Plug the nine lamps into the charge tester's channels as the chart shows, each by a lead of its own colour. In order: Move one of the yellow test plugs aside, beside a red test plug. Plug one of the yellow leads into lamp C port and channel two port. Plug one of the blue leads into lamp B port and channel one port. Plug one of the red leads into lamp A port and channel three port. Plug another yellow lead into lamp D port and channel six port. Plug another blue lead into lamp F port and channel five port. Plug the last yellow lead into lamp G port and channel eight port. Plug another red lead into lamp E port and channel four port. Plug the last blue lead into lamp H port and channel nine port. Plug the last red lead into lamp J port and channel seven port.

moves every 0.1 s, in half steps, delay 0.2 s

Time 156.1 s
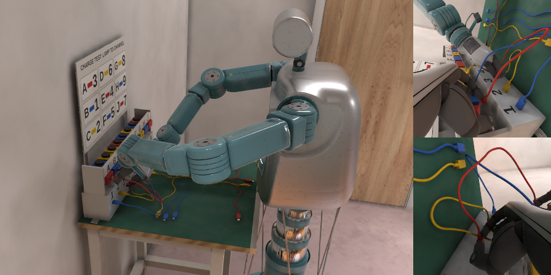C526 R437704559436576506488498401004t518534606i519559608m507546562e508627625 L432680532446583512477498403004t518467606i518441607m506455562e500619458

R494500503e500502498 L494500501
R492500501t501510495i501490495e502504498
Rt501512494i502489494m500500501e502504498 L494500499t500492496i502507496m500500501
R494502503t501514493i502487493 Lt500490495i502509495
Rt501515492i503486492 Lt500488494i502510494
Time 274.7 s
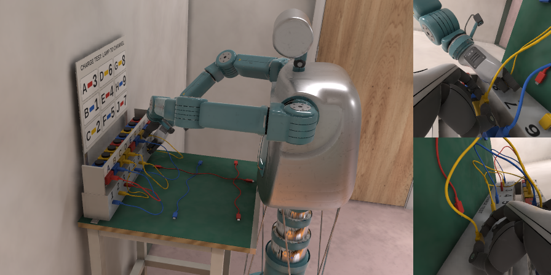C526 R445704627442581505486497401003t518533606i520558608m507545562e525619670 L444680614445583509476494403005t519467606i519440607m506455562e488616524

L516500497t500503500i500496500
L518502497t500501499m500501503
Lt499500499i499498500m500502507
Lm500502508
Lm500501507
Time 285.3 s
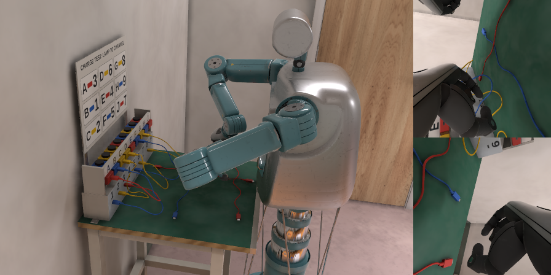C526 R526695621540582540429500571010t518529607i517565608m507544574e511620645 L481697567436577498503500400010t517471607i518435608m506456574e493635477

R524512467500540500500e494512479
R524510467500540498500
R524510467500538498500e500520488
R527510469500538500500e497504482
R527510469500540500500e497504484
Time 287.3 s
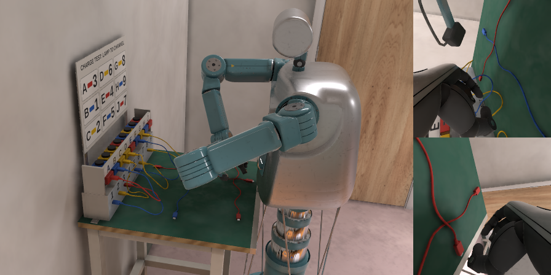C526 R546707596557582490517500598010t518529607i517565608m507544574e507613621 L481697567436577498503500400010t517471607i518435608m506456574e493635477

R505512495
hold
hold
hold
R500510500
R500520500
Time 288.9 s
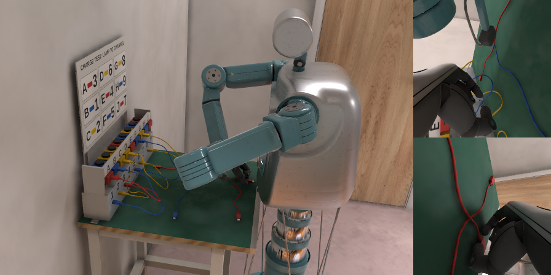C526 R547717595556582487522500597006t517532606i518563607m507544574e507621619 L481697567436577498503500400010t517471607i518435608m506456574e493635477

Rt500499500
Rt501500499i501497499
Rt501506496i501492496m500500498
Rt502513493i503487493m500500497
Rt502514493i503487493
R500504498t502515493i503485493m500500497
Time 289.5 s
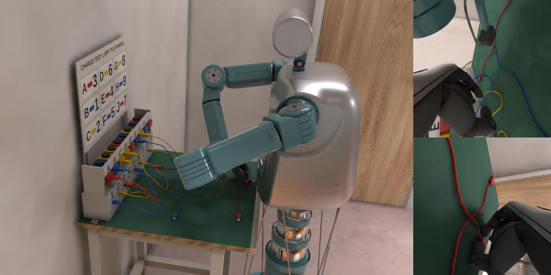C526 R547717595556582487523500597003t517534605i518560606m507544573e507621619 L481697567436577498503500400010t517471607i518435608m506456574e493635477

Rm500500497
Rm500500497
Rm500500497
hold
Rt502515492m500500497
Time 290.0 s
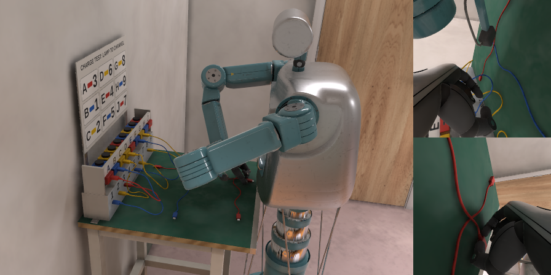C526 R547717595556582487522500597003t517534606i518560607m507544568e507621619 L481697567436577498503500400010t517471607i518435608m506456574e493635477

hold
R500502498m500500497
R500498498
R502492498
R502484500t503514492i503486492m500501499e499484496
R500476500t502510495i502490495m500501498e498472498
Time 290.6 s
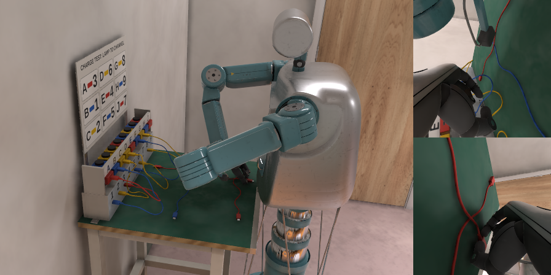C526 R547716594556582487522500597003t517534606i518560608m507544564e507620619 L481697567436577498503500400010t517471607i518435608m506456574e493635477

R500472500t501506497i501493497e498472500
R500478500e499478496
Re500488498
Rm500500501
hold
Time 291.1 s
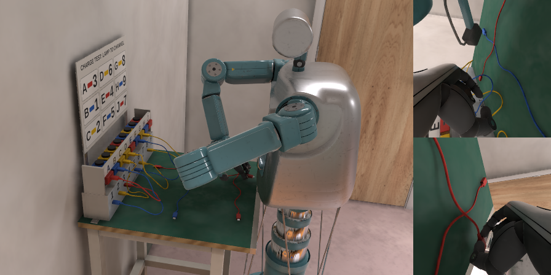C526 R547711594555582487522500597004t518534606i518560608m507545562e507615618 L481697567436577498503500400010t517471607i518435608m506456574e493635477

hold
R497498515500498500500e500504520
R492496534500496500500e500504543
R489496551500492498500e503510558
R487494561500490498500e507514570
R484494570500490500500e511512581
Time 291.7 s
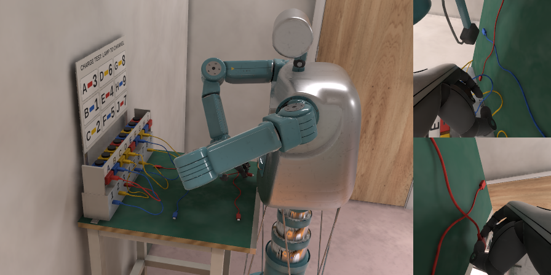C526 R546710599556582488520500598004t518534606i518560608m507545563e507616625 L481697567436577498503500400010t517471607i518435608m506456574e493635477

R485494574500488500500e516512585
R484494576502488500500e522512583
R488494576502488500500e528512584
R500494575500490500500e536516585
R517496572500490500500t501508496i501492496e542520586
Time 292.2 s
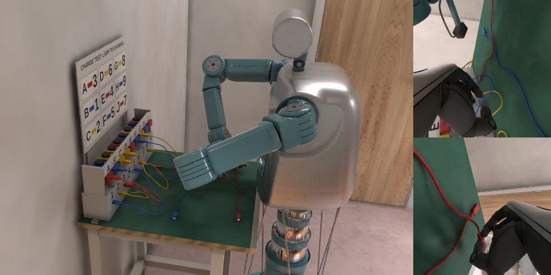C526 R542709618557582494511500599004t518534606i518560608m507545563e512619647 L481697567436577498503500400010t517471607i518435608m506456574e493635477

R540498560t501507496i501494496e545526577
R558498548i501493496e550532570
R568498538e550532560
R571500534500498500500t501508496i502492496e553534555
R571502530t501510495i502491495e583564566
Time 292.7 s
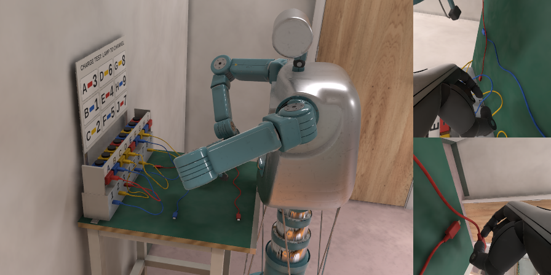C526 R551708634558582497505500600004t518534606i518560607m507545563e524625667 L481697567436577498503500400010t517471607i518435608m506456574e493635477

R569500530t501509495e604574570
R567500530t501511494i502490494e598556555
R560500526i501490495e576530537
R546500520502500500500t500506497i500494497m500500499e553516525
R533500516e536508518
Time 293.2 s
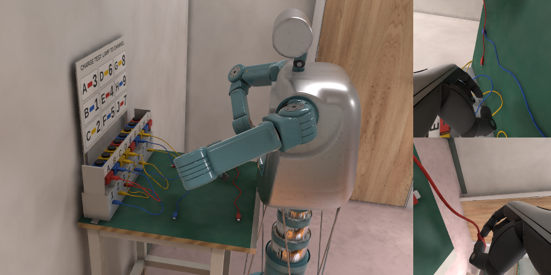C526 R568708642558582497504501600003t518534606i519560607m507545563e546638682 L481697567436577498503500400010t517471607i518435608m506456574e493635477

R520500509
hold
hold
hold
hold
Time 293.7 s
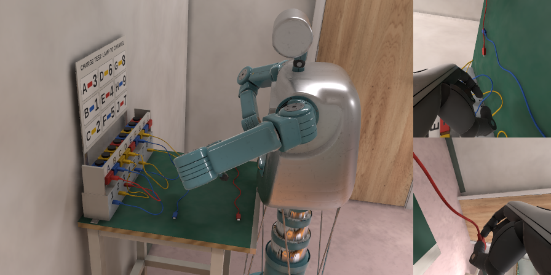C526 R574708645558582498504500600004t518534606i518560607m507545562e551640684 L481697567436577498503500400010t517471607i518435608m506456574e493635477

L501502516500496500500
L505504536500492500500
L506508556500488500500
L508510568500484500500
L509512584500480500500e497534606
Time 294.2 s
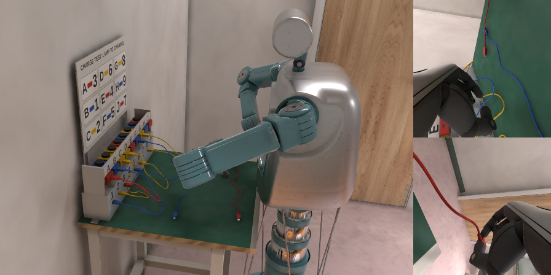C526 R574708645558582498504500600004t518534606i518560607m507545562e551640684 L481698573436577495508500400010t517471607i518435608m506456574e492639485

L512512597500478500500e506534621
L511512606500476500500e520534629
L512514608500474500500e532532630
L511516606502476502500e546540620
L508518600502480502500e566552602
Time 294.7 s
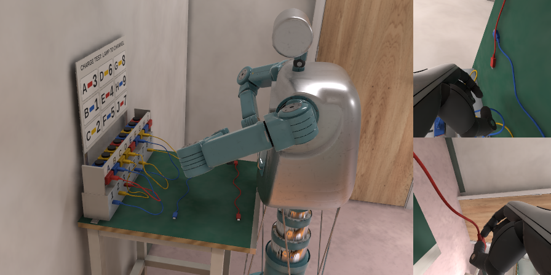C526 R574708645558582498504500600004t518534606i518560607m507545562e551639684 L484702597439577481528499404010t517471607i518435608m506456574e495648516

L503524583500484500500e571556576
L499528563500490500500e566546559
L496530543e552536537
L493526530e539526521
L494516513e522514508
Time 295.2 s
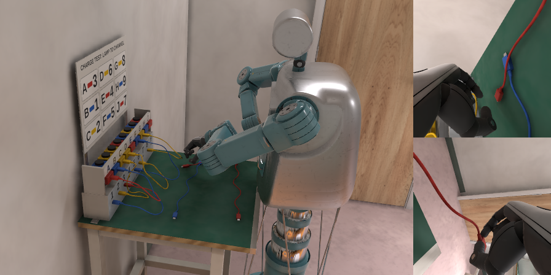C526 R574708645558582498504500600004t518534606i518560607m507545562e551640684 L485708617442577473541499409010t517471607i518435608m506456574e511659536

Le508506501
hold
L500502500
hold
L500506500500504500500
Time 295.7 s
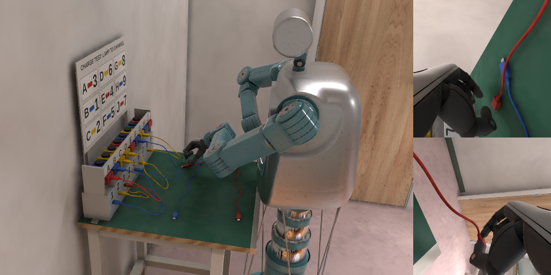C526 R574708645558582498504500600004t518534606i518560607m507545562e551639684 L484710619441577474540500408010t517471607i518435608m506456574e514661537

L502516500500512500500
L504524497500514500500
L504528497500512500500
L502526498500510500500e508516488
L500520500e513518492
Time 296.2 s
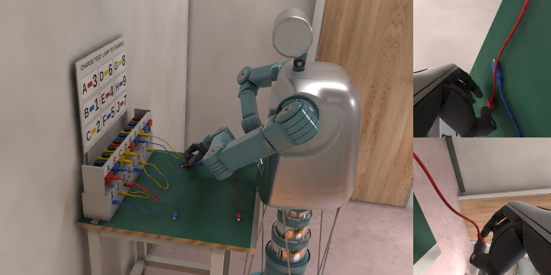C526 R574708645558582498504500600004t518534606i518560607m507545562e551639684 L485714619439577479533500405010t517471607i518435608m506456574e514662535

L500514500e511514496
hold
L500506500t501500499i500501499
Lt501498499i501504499m500500497
Lt501493497i501507497
Lt502487495i502512495m500500497
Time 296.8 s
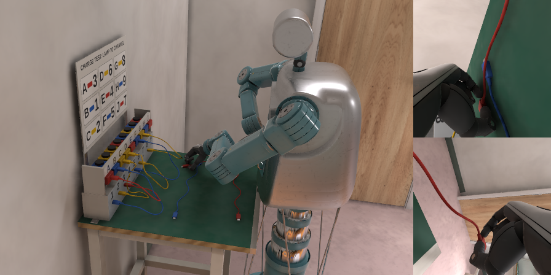C526 R574708645558582498504500600004t518534606i518560607m507545562e551640684 L485717619439576481530500405010t517471606i518436607m506456574e516665534

Lt502485493i503514493m500500497
Lm500500497
Lt502486494i502513494m500500497
Lt502486493i501514493m500500497
Lm500500497
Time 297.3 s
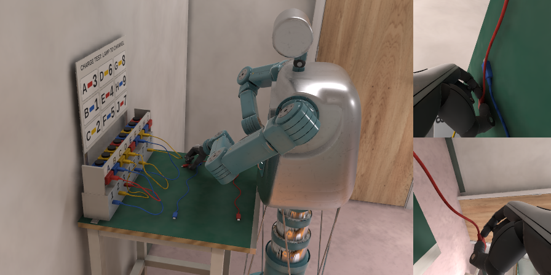C526 R574708645558582498504500600004t518534606i518560607m507545562e551640684 L485716619438576481530501405003t518466605i521440606m506456569e516665534

Lt502486492i503515492m500500497
hold
Lm500500497
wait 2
L500504498
L499500496
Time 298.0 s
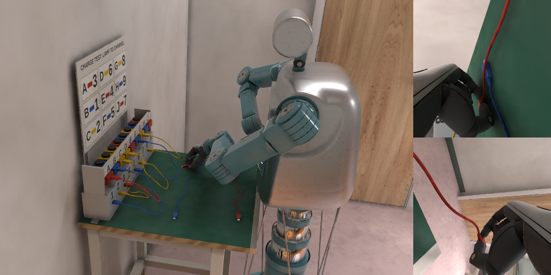C526 R574708645558582498504500600004t518534606i518560607m507545562e551640684 L485717619439577481530500405003t517466606i518440607m506456563e516665534

L499492496
L500484498
L500476500t501489494i502512494m500499499
L500472500t501493496i502508496
L500478500t501494497i502507497
L500488500i501506497
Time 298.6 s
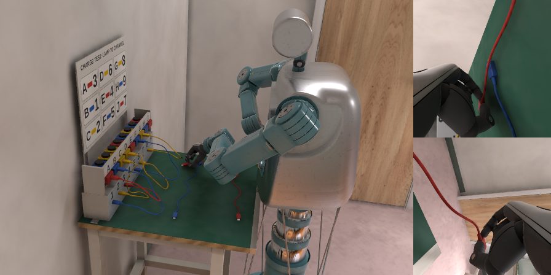C526 R574708645558582498504500600004t518534606i518560607m507545562e551640684 L485713619439577481530500405003t518466606i518440607m506456563e514664533

hold
hold
hold
hold
R487502505500490502500 L499492492500502502500
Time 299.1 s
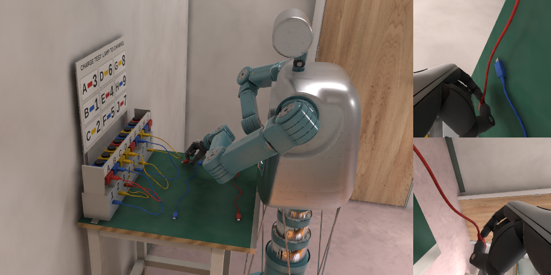C526 R574708645558582498504500600004t518534606i518560607m507545562e551640684 L485711619439577480530500405004t518467606i518441607m506455562e514664533

R471504509500478502500 L497484484500504502500
R460506514502470502500 L496480476498506502500
R456506514502466500500 L497478474498508502500
R452506513502462500500 L497474472498508502500
R445504510500460502500e460488479 L495472470498508502500
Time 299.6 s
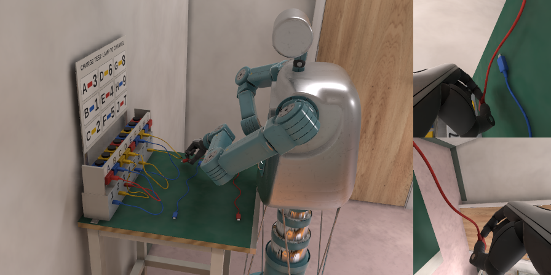C526 R568709647557582508488499599004t518534606i518560607m507545562e547639682 L484707615437576482527500404004t518467606i518441607m506455562e511664527

R440500503500460502500e451480475 L494470469499508504500
R434494496502460502500i501493496m500500501e446478469 L496470466499510504500
R431490488502460502500e444476463 L495468464498510502500
R425486481500460502500e446474463 L493468463498510502500
R422482474500460500500e448472461 L491468463499510504500e474478456
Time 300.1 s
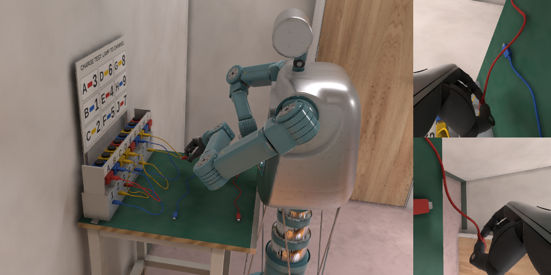C526 R553709649550582528454498589004t518534606i518560607m507545562e534635675 L483700607433573487519500402004t518467606i518441607m506455562e505661517

R419478468500460500500e452470460 L487468462497510505500
R420474466500460500500e458466461 L485470460498510502500
R424474465500460500500e463464464 L485474460498510502500
R431472468500460502500e470462469 L481474461498510502500
R440472470500460502500e475460474 L479476461498510502500
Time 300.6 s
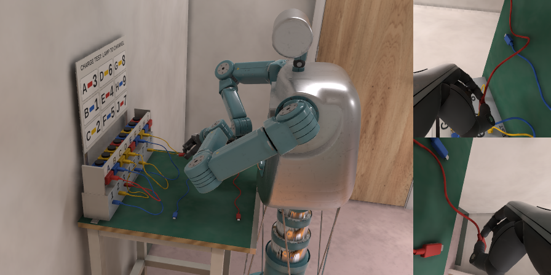C526 R532703642537582544426498567004t518534606i518560607m507545563e522627665 L480691597430571493509499400004t518467606i518441607m506455562e499656505

R446470473500460500500 L474478460500508500500
R453470474500460500500 L472482460500508500500
R459470477500460500500 L470484461498508500500
R463470478500460500500 L468484461498508500500
R464470480500460500500 L466488461500508500500t499494497i501507496
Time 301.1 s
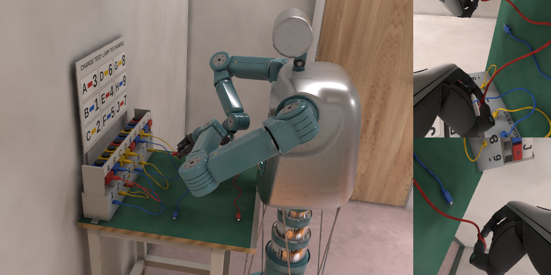C526 R516696635518582554407497536004t518534606i518560607m507545563e518616660 L474686587429570498501498400004t518467606i518441607m506455562e496649491

R462468481500460500500e500446498 L467488463500508500500
R456468482500460500500t500507497e504442501 L467490463500506500500
R450470481498460500500e512444510 L465490464500506500500
R450470483498460500500t500506497e525466528 L464492462500508500500
R452470482500460500500t501508496i502492495e533484545 L463494462500508500500
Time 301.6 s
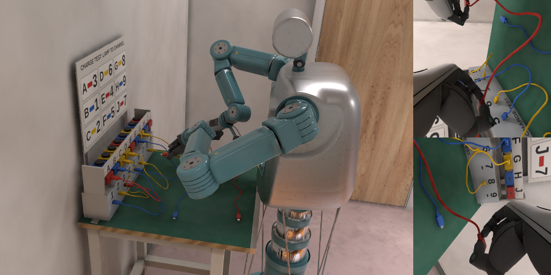C526 R505687630498582557400497500004t518534606i518560607m507545563e518602660 L465682577429570503494498400004t517467606i518441607m506455562e495643479

R456470480500460500500t501510495i502490494e535494548 L463500466500508500500
R461470475500460500500t501511494i502489493e535502548 L462508470500508500500
R465470466500460500500t501513493i502487492e532514543 L461518477500510500500
R468474457498460500500t501515492i503486491e524516530 L465528484500510500500
R456478451498460502500i503485491e510508512 L473538495500508500500
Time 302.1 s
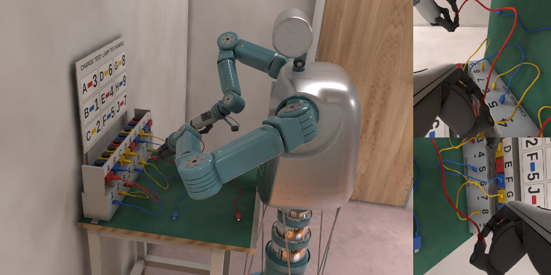C526 R492680624478582553407498465004t518534606i518559607m507545563e527601671 L456683569429570508487498401004t517466606i518441607m506455562e497637471

R443480443500460502500e498496498 L478542500500506500500
R433482435500460500500e487486482 L481542506500506500500
R432484429500458500500e478480468 L485540509500506500500
R429486426498458500500e475482462 L488540510
R427486426498460500500e474484460 L488534510500504500500
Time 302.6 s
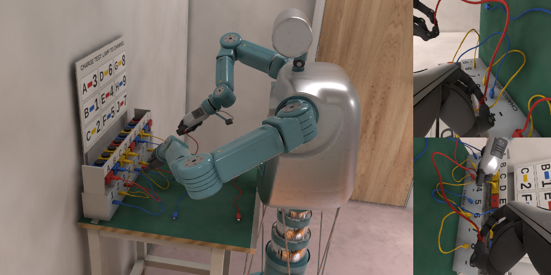C526 R478674609460582542425497434003t517534606i520559607m507545563e525600668 L449692569430570513480498402004t517466606i518441607m506455562e496639473

R428486430498460500500e476482458 L489528508500504500500
R433496435500460500500 L493530505500504500500
R436510449500460500500 L491526508
R438526463498462500500 L487524506500502500500
R447534477498464498500t502515492 L485514507500502500500
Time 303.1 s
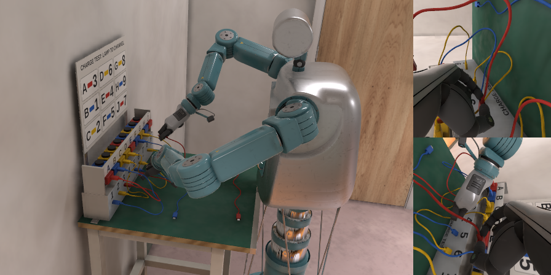C526 R459671590448581525454498411003t517534606i520559608m507545563e518596657 L446701571430570515476498403004t517466606i518441607m506455562e495641477

R457538488500468498500 L485508505500502500500t501492497i501508497
R463530497500474500500 L486504503
R468520502498480500500 L486504503
R475508507498486500500t503514493i501487491 L489500504
R481502508500490500500t502510496i500490494m500500499 L492500501
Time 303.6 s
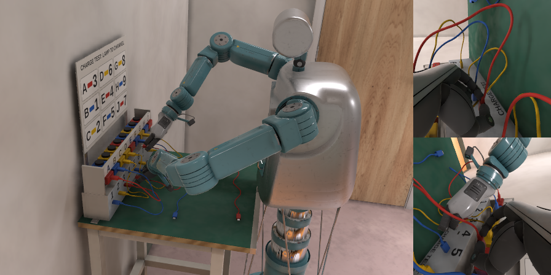C526 R447679585443582509481497402003t517534606i520559608m507545563e514598650 L443704572431570516475498403004t517467606i518441608m506455562e494640481

Rt502506497i500494496
R496500501
hold
Rm500500501
hold
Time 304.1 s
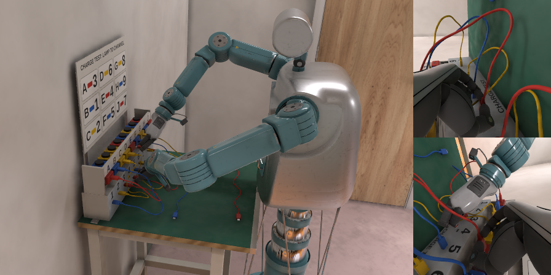C526 R443680586443582505487497401004t519533606i519559607m507545562e514597647 L441704572431570516475498403004t517467607i518441608m506455562e493639482

hold
hold
hold
L498500500
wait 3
R497502496506500499500 L500498500503500495500
R495502497509500496500 L496498499507498493500
